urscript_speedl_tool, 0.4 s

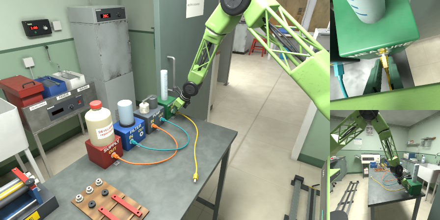R 46 620 1084, -39 85 35, 57 -8 82, 17. Base. Camera 662, -1 49 87, 100 2 0

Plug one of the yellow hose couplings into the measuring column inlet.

speedl(in_tool([0.028, 0.001, 0.017, -0.01, 0.01, 0.00]), a=5)
rq_move(255)
set_base([0.000, 0.000, 0.000])
